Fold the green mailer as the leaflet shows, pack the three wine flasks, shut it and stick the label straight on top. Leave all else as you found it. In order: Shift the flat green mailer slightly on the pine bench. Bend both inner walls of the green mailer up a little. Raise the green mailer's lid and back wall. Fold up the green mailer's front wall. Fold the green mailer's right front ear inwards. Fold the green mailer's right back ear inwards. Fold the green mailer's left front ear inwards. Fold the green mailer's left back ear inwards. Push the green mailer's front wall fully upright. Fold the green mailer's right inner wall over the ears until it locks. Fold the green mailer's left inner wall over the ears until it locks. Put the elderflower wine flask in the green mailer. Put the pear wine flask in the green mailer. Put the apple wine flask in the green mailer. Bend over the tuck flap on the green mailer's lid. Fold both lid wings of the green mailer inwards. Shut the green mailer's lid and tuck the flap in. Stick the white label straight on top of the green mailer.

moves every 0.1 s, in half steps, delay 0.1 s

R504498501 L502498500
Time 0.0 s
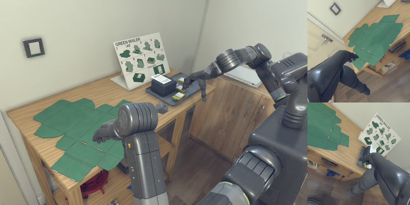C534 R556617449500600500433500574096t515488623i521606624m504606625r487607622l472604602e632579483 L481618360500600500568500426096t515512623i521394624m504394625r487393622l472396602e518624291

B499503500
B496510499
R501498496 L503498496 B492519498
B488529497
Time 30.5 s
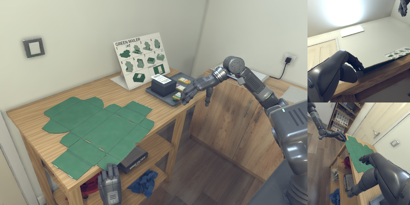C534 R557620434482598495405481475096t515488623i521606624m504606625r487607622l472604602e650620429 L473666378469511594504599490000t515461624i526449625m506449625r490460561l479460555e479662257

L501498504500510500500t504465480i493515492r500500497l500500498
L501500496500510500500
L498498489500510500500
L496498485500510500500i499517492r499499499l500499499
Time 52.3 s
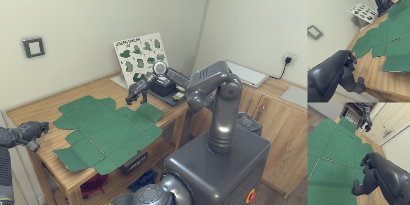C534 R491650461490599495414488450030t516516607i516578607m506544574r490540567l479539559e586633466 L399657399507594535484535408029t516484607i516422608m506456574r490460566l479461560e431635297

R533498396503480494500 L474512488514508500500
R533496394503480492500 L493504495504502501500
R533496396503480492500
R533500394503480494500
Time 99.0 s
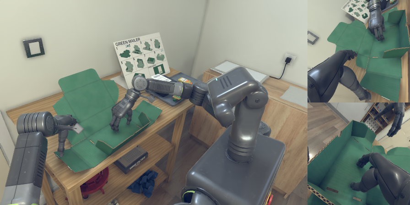C534 R476662436496600502431499427058t515510625i524583625m506583625r490540566l479539560e568625461 L430640386499599513496513401096t515521618i521385619m504385620r488384617l472390598e446622286

L416546503486524502500
Rt502502500i500501500 L420556530488520502500
L430554543491516503500
L467546555493510503500
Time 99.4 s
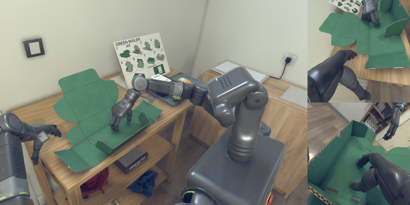C534 R476662436496600503431499427058t515510625i524582625m506583625r490540566l479539560e568625461 L412650383502600503479503402096t515521618i521385619m504385620r488384617l472390598e445624299

Rt501502500 L506536564495506503500
L534524562e504504535
L551514549499500504500
Rt501502501 L559498514497500504500
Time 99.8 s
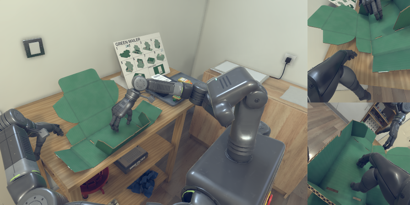C534 R476662436496600502431499427058t515511624i524583625m506583625r490540566l479539560e568625461 L410659396501600500473500404096t515521618i521385619m504385620r488384617l472390598e446625313

L558488479
L559482461496500501500
L559482461496500501500
L564482470494498501500i502500500
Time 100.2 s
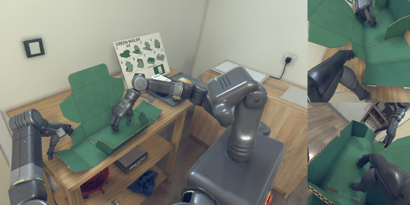C534 R476662436496600502431499427058t515510625i524583625m506583625r490540566l479539560e568625461 L422657394499600498474498403096t515521618i520385619m504385620r488384617l472390598e445626304

Rt501503500 L566482478492496501500
L569482497488490502500i502500500
L568484515486482502500e497476516
Ri500499500 L564486529484476501500
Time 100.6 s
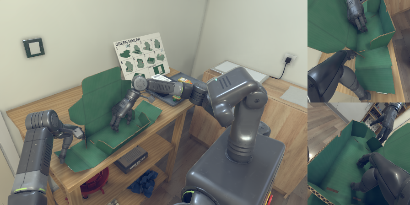C534 R476662436496600503431499427058t515510624i524583625m506583625r490540566l479539560e568625461 L436654389498600491479491403096t515521618i521386619m504385620r488384617l472390598e445624298

L555488535484470501500
L549490538486466500500i501499499
L544492542486466500500i499499500
L537494545486466498500i499500500m501499499
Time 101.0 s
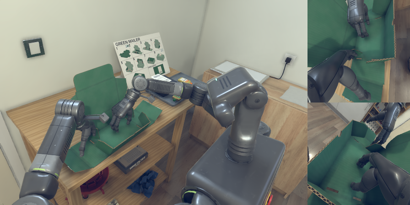C534 R476662436496600502431499427058t515511624i524583625m506583625r490540566l479539560e568625461 L448651395500598480500480402096t515521618i522386619m503386621r488384617l472390598e445619306

L530494550488466498500i499500500
Rt501503501 L526496553488464498500
L522496550490468498500m501498500
L515498533494480499500e512484540
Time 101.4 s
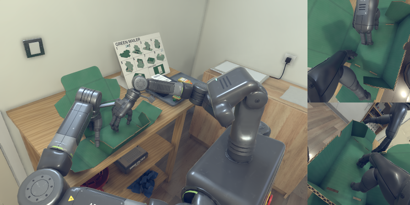C534 R476662436496600502431499427058t515511624i524583625m506583625r490540566l479539560e568625461 L455650405508595471526470408096t515521618i521385619m504386620r488384617l472389598e447616321

hold
L500498500
Rt501501500
hold
